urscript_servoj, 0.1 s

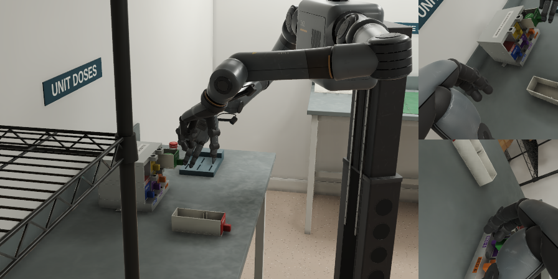R joints 1 51 -43 119 24 -39 -18, 466 -160 117, 35 -16 -92, 41 91 0, 72, tips 17 2 123, 28 90 124, 6 91 125, -13 40 67. L joints 26 89 -33 117 101 -48 -26, 522 290 311, 1 1 -100, -58 81 1, 72, tips 17 -2 124, 28 -91 125, 6 -91 124, -13 -40 66. Torso joints 883. Base. Camera 764 1594 771, -19 -93 -31, -98 20 0
servoj([0.0106, 0.8954, -0.7545, 2.0708, 0.4231, -0.6850, -0.3129]) # right
rq_move(64) # right
set_thumb([0.017, 0.002, 0.123]) # right
set_index([0.028, 0.090, 0.124]) # right
set_middle([0.006, 0.091, 0.125]) # right
set_ring([-0.013, 0.040, 0.067]) # right
servoj([0.4580, 1.5479, -0.5776, 2.0466, 1.7639, -0.8422, -0.4458]) # left
rq_move(63) # left
set_thumb([0.017, -0.002, 0.124]) # left
set_index([0.028, -0.091, 0.125]) # left
set_middle([0.006, -0.091, 0.124]) # left
set_ring([-0.013, -0.040, 0.066]) # left
set_torso([0.883])
set_base([0.000, 0.000, 0.0000])

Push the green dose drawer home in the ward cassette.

servoj([-0.0164, 0.8757, -0.7476, 2.0644, 0.3514, -0.6623, -0.3119]) # right
rq_move(63) # right
set_thumb([0.017, 0.002, 0.124]) # right
set_ring([-0.013, 0.040, 0.066]) # right
servoj([0.4578, 1.5487, -0.5774, 2.0479, 1.7635, -0.8415, -0.4448]) # left
set_base([0.000, 0.000, -0.0004])
